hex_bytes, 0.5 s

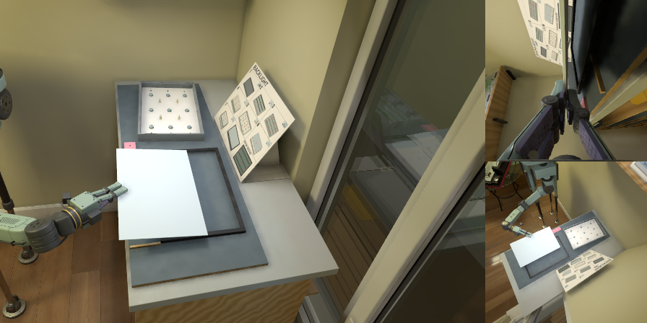R -266 836 833, 56 7 82, -8 100 -2, 1. Base. Camera 913, 8 63 77, 99 -13 0

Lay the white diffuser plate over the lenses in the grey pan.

457753C647E984681BFF4800800800
